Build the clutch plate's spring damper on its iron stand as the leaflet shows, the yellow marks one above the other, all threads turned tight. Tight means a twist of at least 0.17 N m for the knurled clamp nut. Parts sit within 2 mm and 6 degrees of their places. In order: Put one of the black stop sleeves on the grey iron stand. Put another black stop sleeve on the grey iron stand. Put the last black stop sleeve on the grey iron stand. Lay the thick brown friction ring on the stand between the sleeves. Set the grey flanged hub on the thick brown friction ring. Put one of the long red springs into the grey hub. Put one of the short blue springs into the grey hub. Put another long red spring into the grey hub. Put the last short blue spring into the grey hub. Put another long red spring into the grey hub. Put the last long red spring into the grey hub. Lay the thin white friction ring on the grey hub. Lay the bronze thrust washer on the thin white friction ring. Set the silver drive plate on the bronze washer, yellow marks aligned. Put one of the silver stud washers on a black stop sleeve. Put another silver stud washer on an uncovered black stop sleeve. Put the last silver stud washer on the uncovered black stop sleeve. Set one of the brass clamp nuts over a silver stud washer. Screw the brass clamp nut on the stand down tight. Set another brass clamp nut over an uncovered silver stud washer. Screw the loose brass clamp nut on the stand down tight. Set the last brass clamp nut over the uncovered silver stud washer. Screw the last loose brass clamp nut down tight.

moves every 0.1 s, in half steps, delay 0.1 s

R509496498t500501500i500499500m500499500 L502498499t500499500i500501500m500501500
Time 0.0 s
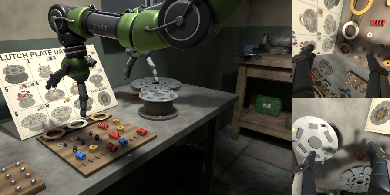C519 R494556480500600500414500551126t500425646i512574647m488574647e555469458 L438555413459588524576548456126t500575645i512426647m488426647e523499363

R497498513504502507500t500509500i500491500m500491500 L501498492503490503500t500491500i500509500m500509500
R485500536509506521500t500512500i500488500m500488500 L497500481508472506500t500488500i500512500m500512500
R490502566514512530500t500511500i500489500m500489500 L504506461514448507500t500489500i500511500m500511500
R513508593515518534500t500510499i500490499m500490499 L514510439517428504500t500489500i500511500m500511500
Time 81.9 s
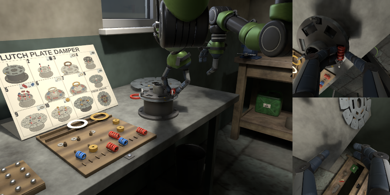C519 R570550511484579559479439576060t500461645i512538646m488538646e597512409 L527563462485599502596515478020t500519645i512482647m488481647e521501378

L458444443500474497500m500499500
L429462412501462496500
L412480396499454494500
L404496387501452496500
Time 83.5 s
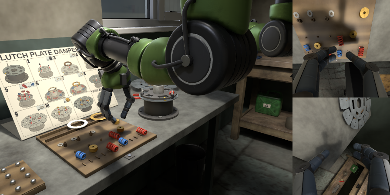C519 R570550511484579559479439576060t500461645i512538646m488538646e597512410 L476567402498600498576503565023t500520645i512480647m488480647e525512331

L407542389503450500500
L417536402503456500500
L433530421501464498500
L454520448500478500500
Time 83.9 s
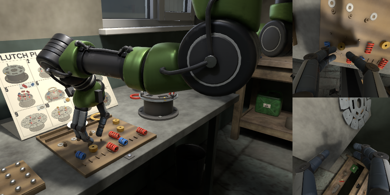C519 R570550511484579559479439576060t500461645i512538646m488538646e597512410 L461574385500600500555500583023t500520645i512480647m488480647e528512331

L474512472499488502500
L490504487
hold
hold
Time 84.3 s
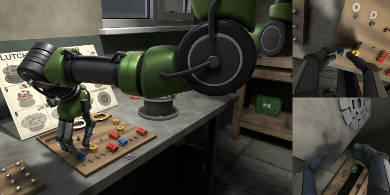C519 R570550511484579559479439576060t500461645i512538646m488538646e597512410 L456577379500600500546500589023t500520645i512480647m488480647e527512332

hold
hold
hold
L500500500
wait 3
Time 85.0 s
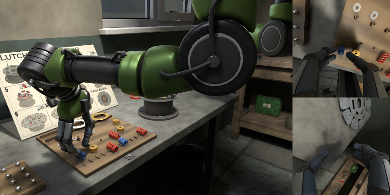C519 R570550511484579559479439576060t500461645i512538646m488538646e597512410 L455577379500600499546500589023t500520645i512480647m488480647e527512332

L503508500502508501500
L502516501503516500500
L502526501501516498500
L502528501500512500500
L503524500
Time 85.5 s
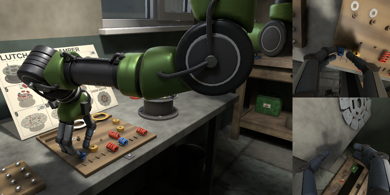C519 R570550511484579559479439576060t500461645i512538646m488538646e597512410 L455579379500600500552500586023t500520645i512480647m488480647e526512332

L501516498
hold
hold
L501500498
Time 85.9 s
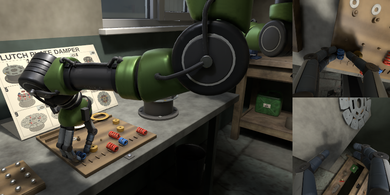C519 R570550511484579559479439576060t500461645i512538646m488538646e597512410 L456582379500600500554500584023t500520645i512480647m488480647e525512333

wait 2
Lt500495500i500506500m500507500
hold
Lt500495500i500506500m500507499
Lt500499500i500502499m500502499
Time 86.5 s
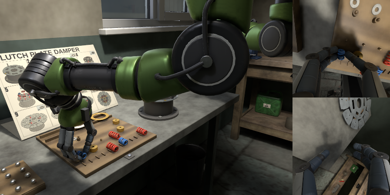C519 R570550511484579559479439576060t500461645i512538646m488538646e597512410 L455582379500600500554500584017t500517646i512484647m488484648e525512333

Lt500496498i500504498m500504498
Lt500492497i500505498m500506498
L503484503
L507458508501502498500
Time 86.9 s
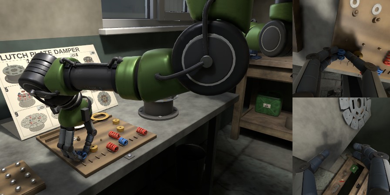C519 R570550511484579559479439576060t500461645i512538646m488538646e597512410 L456582379500600500554500584015t500517645i512484647m488485647e525512333

L520436529i500505498m500506498
L540430563504504498500
L558438590504506498500
L569446609504508498500
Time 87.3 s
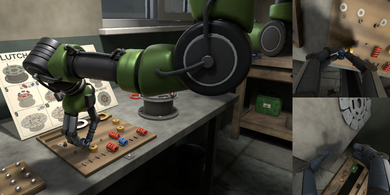C519 R570550511484579559479439576060t500461645i512538646m488538646e597512410 L459573385500600501555499584015t500517645i512484647m488485647e526512332

L572450614504508498500
L574452618504508498500
L574452618505506497500
L574454618505506497500
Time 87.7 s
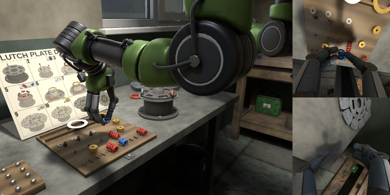C519 R570550511484579559479439576060t500461645i512538646m488538646e597512410 L470565403501600502558498581015t500517645i512484647m488485647e525512331

L574454618505506497500
L574454618505508497500
L574454618505508497500
L574454618504508495500
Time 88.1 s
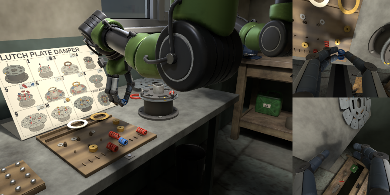C519 R570550511484579559479439576060t500461645i512538646m488538646e597512410 L482558422503600504561495579015t500517645i512484647m488485647e521512336

L576458620504506495500
L576464620504506495500
L574484616505506497500
L567510605505508497500
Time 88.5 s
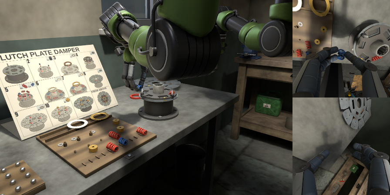C519 R570550511484579559479439576060t500461645i512538646m488538646e597512409 L494552441505600505564493576015t500517645i512484647m488485647e516511346

L553536581
L532554549504504498500
L514554521
L505538504
